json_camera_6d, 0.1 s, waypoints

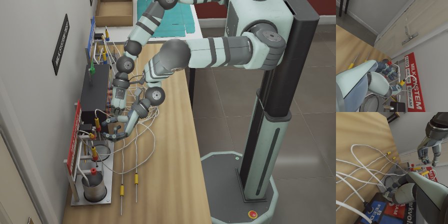R -201 15 1364, -33 70 63, 7 68 -73, 0, tips 17 32 104, 15 46 104, 5 37 54, -8 32 49. L -206 57 1156, -99 12 -6, -13 -97 21, 22, tips 13 -22 104, 20 -56 105, 5 -56 105, -9 -34 56. Base. Camera 1039, 1 -73 -68
{"right": {"position": [-0.201, 0.015, 1.364], "rotation": [0.941, 0.199, 0.274, 0.068, 0.683, -0.728], "gripper": 0.000, "thumb": [0.017, 0.032, 0.104], "index": [0.015, 0.046, 0.104], "middle": [0.005, 0.037, 0.054], "ring": [-0.008, 0.032, 0.049]}, "left": {"position": [-0.206, 0.057, 1.156], "rotation": [0.032, -0.214, -0.976, -0.129, -0.970, 0.208], "gripper": 0.022, "thumb": [0.013, -0.022, 0.104], "index": [0.020, -0.056, 0.105], "middle": [0.005, -0.056, 0.105], "ring": [-0.009, -0.034, 0.056]}, "base": [0.000, 0.000, 0.000]}

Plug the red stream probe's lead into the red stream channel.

{"right": {"position": [-0.221, 0.010, 1.366], "rotation": [0.937, 0.227, 0.267, 0.042, 0.684, -0.728], "gripper": 0.000, "thumb": [0.015, 0.051, 0.097], "index": [0.017, 0.031, 0.097], "middle": [0.005, 0.037, 0.055], "ring": [-0.008, 0.032, 0.049]}, "left": {"position": [-0.208, 0.058, 1.156], "rotation": [0.036, -0.214, -0.976, -0.128, -0.970, 0.208], "gripper": 0.022, "thumb": [0.012, -0.022, 0.104], "index": [0.020, -0.057, 0.105], "middle": [0.006, -0.056, 0.105], "ring": [-0.009, -0.034, 0.055]}, "base": [0.000, 0.000, 0.000]}
